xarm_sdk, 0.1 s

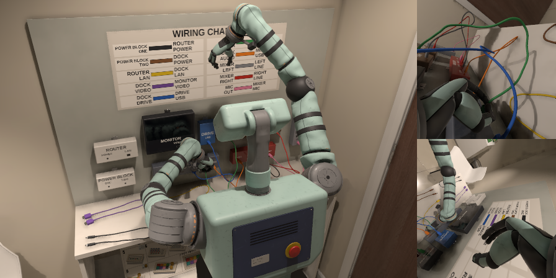R 524 -82 620, 45 -30 -84, 28 94 -18, 31, tips 13 17 105, 17 61 105, 4 61 105. L 610 -42 93, 32 9 -94, -3 100 9, 0, tips 15 -33 89, 16 -45 91, 5 -37 53. Base. Camera -511 346 921, 82 -30 -48, -34 -94 1
right.set_servo_cartesian([524.0, -82.0, 620.5, -167.6, 30.5, 170.0])
right.set_gripper_position(324)
right.move_thumb(12.8, 17.4, 104.7)
right.move_index(17.4, 60.8, 105.4)
right.move_middle(3.6, 60.7, 105.0)
left.set_servo_cartesian([609.6, -42.2, 92.8, 174.8, 18.7, -179.7])
left.set_gripper_position(0)
left.move_thumb(15.2, -33.2, 89.3)
left.move_index(16.0, -44.8, 91.0)
left.move_middle(5.4, -36.9, 53.3)
base.move(0.0, 0.0, 0.0)

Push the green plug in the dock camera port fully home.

right.set_servo_cartesian([524.9, -81.9, 620.2, -167.6, 30.5, 170.1])
right.move_thumb(13.0, 16.8, 104.0)
right.move_index(17.5, 61.2, 105.8)
left.set_servo_cartesian([612.6, -40.0, 92.1, 174.8, 18.5, -179.6])
left.move_thumb(17.5, -50.3, 78.6)
left.move_index(19.7, -28.5, 79.2)
left.move_middle(5.4, -36.9, 53.9)
base.move(-0.1, 0.0, 0.0)
